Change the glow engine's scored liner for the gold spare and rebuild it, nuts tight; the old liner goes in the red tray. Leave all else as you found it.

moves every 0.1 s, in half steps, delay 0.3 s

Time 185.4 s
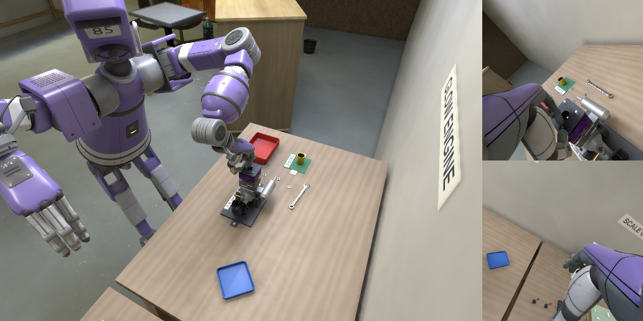C543 R419602324500600500579500438096t515488623i521606624m504606625r487607622e332576362 L497658412500600499415499447005t517468606i519441608m506455563r490457556e498581466

L502500500500614500500m500500506r500501505
L502500500500614500500r500501504e521510610
L504502499500612502500m500500503
L504500497498612502500r500500501e506516590
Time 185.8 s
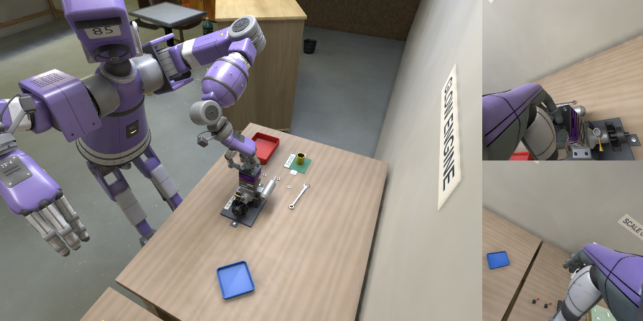C543 R419602324500600500579500438096t515488623i521606624m504606625r487607622e332576362 L497658412500600501404499528005t517467606i518439608m506456570r490459562e503580485

L504500497498594500500r500500501
L504498497498574500500m500500501
L504500497500570502500
L504498497500566500500e508530515
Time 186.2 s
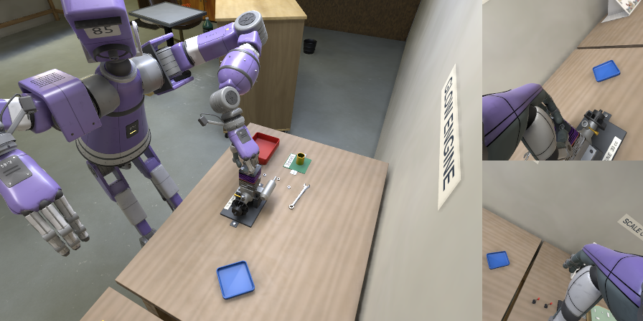C543 R419602324500600500579500438096t515488623i521606624m504606625r487607622e332576362 L498658412500600501453499589005t518467606i518439608m506456574r490460565e505582502

L504500497500568500500e518564512
L502502498500570500500e521580507
L502502498498574500500e517586492
L498502498500588500500e514582472
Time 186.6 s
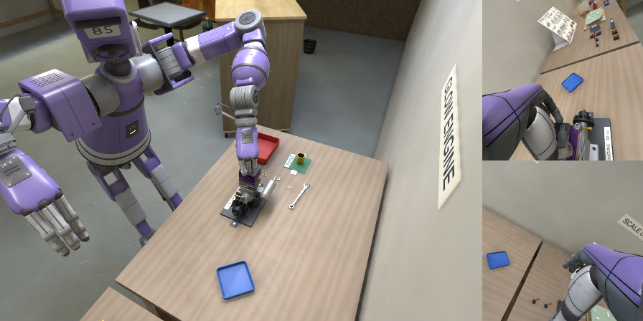C543 R419602324500600500579500438096t515488623i521606624m504606625r487607622e332576362 L498658411500600501502499600005t518467607i518439608m506456574r490460566e507589506

L498498498500600500500
L497502496500608500500
L497500496500612500500
L496502499500616500500e491512390
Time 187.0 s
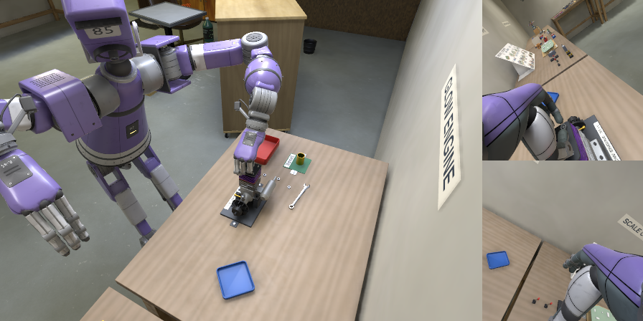C543 R419601324500600500579500438096t515488623i521606624m504606625r487607622e332576362 L498658411501600501557499582005t518467607i518439608m506456574r490460566e510605500

L496504499500606500500
L498504498500566500500
L500502500502522498500
hold
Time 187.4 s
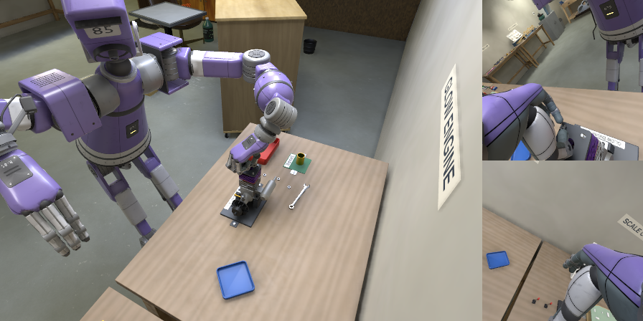C543 R419602324500600500579500438096t515488623i521606624m504606625r487607622e332576362 L497658411500600500599500515005t518467607i518439608m506456574r490460566e508609480

L500500500
Lt500497500i501504500
L498500498t500496500i501505500
L498500500500498500500t500496500i501505500
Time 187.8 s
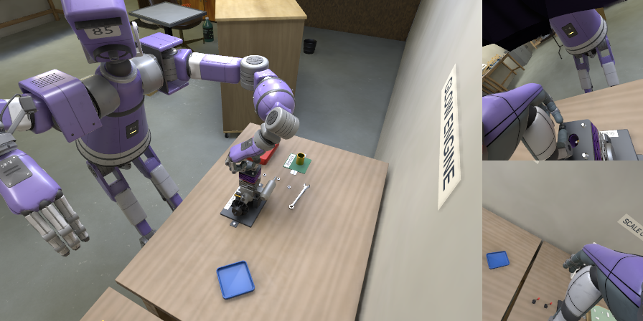C543 R419602324500600500579500438096t515488623i521606624m504606625r487607622e332576362 L497659411500600500600500497005t518467607i518439608m506456574r490460566e508609477

Lt500502500i500506500
L500500500500494500500t500501499i500502499
L500500500500484500500t501496497i501505496m500500498r500500498
L502500500500464500500t501491495i502507494m500500497r500500497e507494533
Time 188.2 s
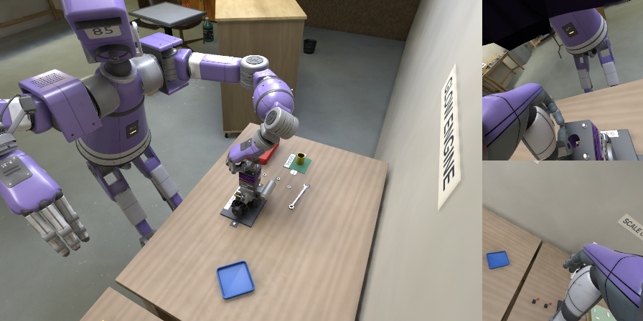C543 R419602324500600500579500438096t515488623i521606624m504606625r487607622e332576362 L497659411500600500600500497000t517465607i519443609m506456574r490460566e508609477

L504500501500432498500m500500497r500500497
L504500501500404498500t501491496i501509495m500500497r500500497
L505500503500390500500m500500497r500500497e508486602
L505500503498386502500m500500497r500500497
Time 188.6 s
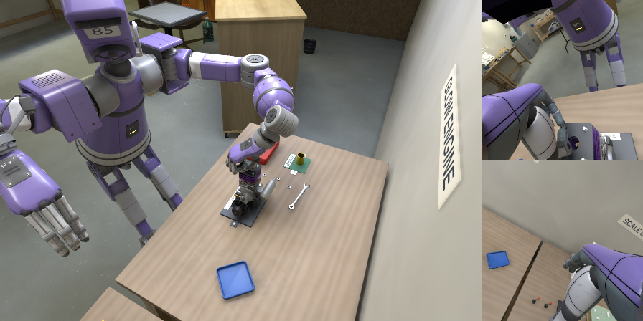C543 R419602324500600500579500438096t515488623i521606624m504606625r487607622e332576362 L497659410501600501599499516000t518465605i519444608m507456572r490460564e509608484

L505500503498398500500m500500497r500500497e496472575
L502502502498406500500e492454558
L502502502498412500500m500500497r500499497
L501502504500418502500
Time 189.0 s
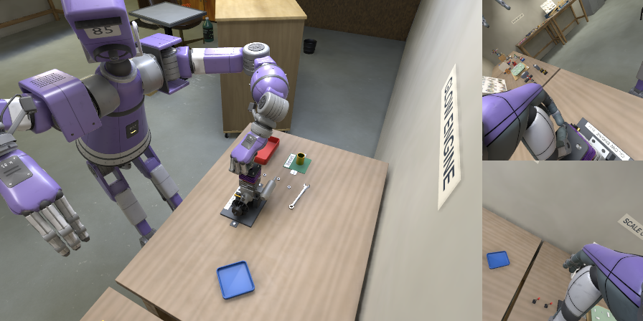C543 R419602324500600500579500438096t515488623i521606624m504606625r487607622e332576362 L498659411501600501552498585000t517464606i518444608m507456568r490460560e510604502

Re500500500 L501502504500422502500m500500497e497486508
L498502502500420500500m500499498r500499499
L498502502500414500500
L498502502500408500500
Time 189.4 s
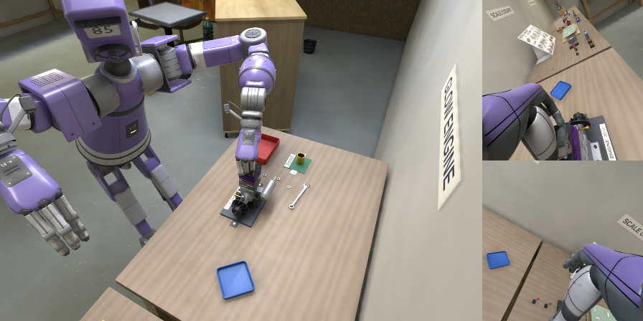C543 R419602324500600500579500438096t515488623i521606624m504606625r487607622e332576362 L498659411500600501501499600000t517464606i518444608m507456565r490459557e508596508

L498502502500398500500
L498502502500390500500
L498502500502386500500e496490394
L498502500502386500500
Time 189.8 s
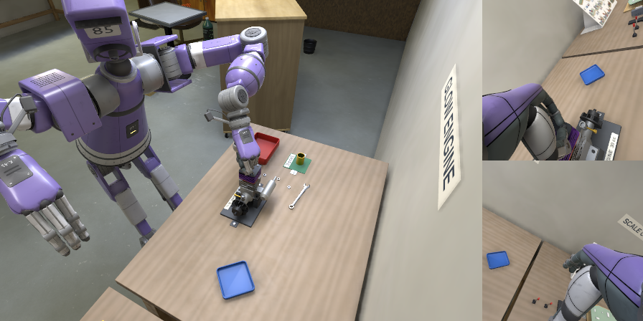C543 R419602324500600500579500438096t515488623i521606624m504606625r487607622e332576362 L498658412499600500442499581000t517464606i518444608m507455563r490458556e509596500

L496502501502384500500e479490388
L496502499502386500500e465464392
Re498500500 L496502499504386499500e452442398
L498502498504386499500e445442409
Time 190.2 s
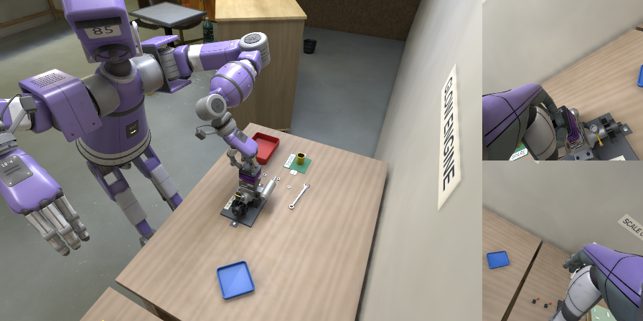C543 R419602324500600500579500438096t515488623i521606624m504606625r487607622e332576362 L498658412499600499401499513000t517464606i518444608m507455563r490458556e507594479

L498502498502384500500e449458424
L500502498502394500500e466488446
L500502498502434502500
L502502498502476502500
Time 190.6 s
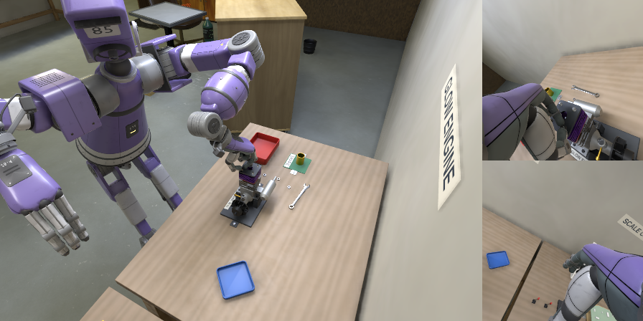C543 R419602324500600500579500438096t515488623i521606624m504606625r487607622e332576362 L497658413500600499422499437000t517465605i518444608m507455563r490458556e497584461

hold
hold
L502502498t502494498i502507496r500499500
L500502498500504502500t500498499i500502499r500499500
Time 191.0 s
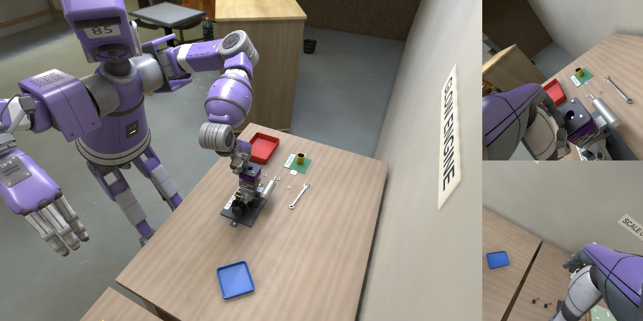C543 R419602324500600500579500438096t515488623i521606624m504606625r487607622e332576362 L497658412500600499453500412000t516465606i518444608m507455563r490458556e495584457

L502502498500512502500t500501500i500499500r500501500
L502500498500528502500t500502500i499498500r500501500
L500498500500562502500t501503501i500498500e503478520
L500496500500594500500t500503500i499497500
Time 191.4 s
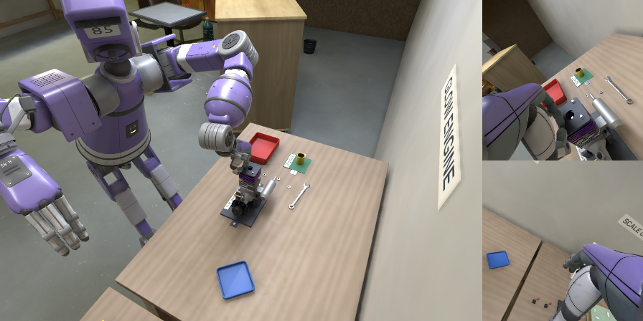C543 R419602324500600500579500438096t515488623i521606624m504606625r487607622e332576362 L497658412500600499450499413000t516465605i518444608m507455563r490457556e495584458

L500496502500610500500t500501500i500498500
L500498502500614500500i499497500m500501504r500501504e522476572
L502500502500612500500t501499501i500498500m500500506r500501505
L502500500500614500500m500500506r500501505e527494595
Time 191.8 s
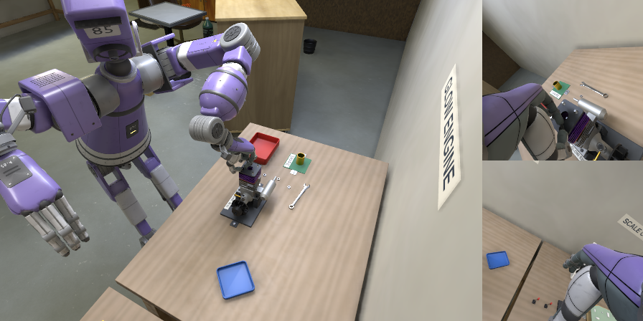C543 R419602324500600500579500438096t515488623i521606624m504606625r487607622e332576362 L497658412499600500409499458005t516468606i518440608m507455563r490458556e497579465

L504500499500614500500m500500506r500501506
L504500499500614500500i500500499m500501505
L504500499500614502500
L504500499498608502500r500500501
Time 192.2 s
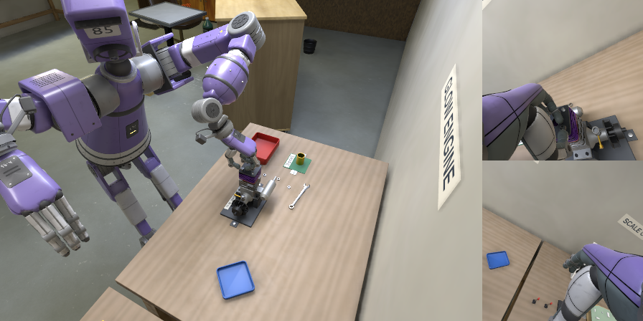C543 R419602324500600500579500438096t515488623i521606624m504606625r487607622e332576362 L497658412500600501407499537005t517467607i518438608m507456571r490460563e502578484

L504500497498596502500r500500501
L504500497498576500500
L504500497500570500500
L504500497500568500500e508530513
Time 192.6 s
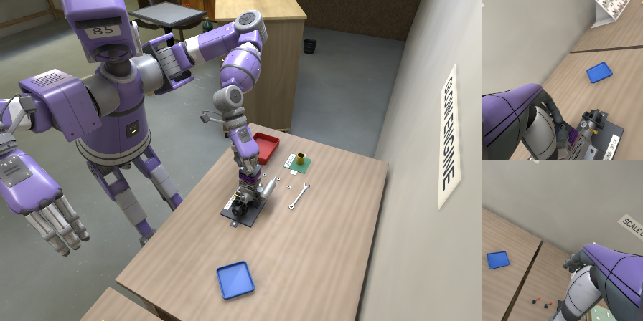C543 R419602324500600500579500438096t515488623i521606624m504606625r487607622e332576362 L498658412500600501461499592005t517467607i518438608m507457574r490460566e505583503

L503500495498568500500e515558510
L502502498500570500500e521578503
L500500498500576500500e517588492
L498500498500590500500
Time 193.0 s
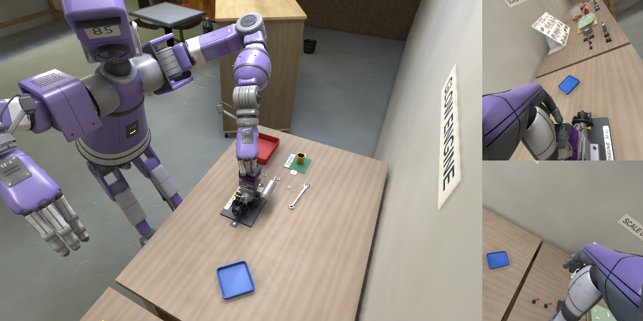C543 R419602324500600500579500438096t515488623i521606624m504606625r487607622e332576362 L498658411500600501509499600005t517467607i518438608m507457574r490460566e507589506

L500498498500600500500
L498504498500612502500
L497500496500614500500
L495504497500614500500e490512394
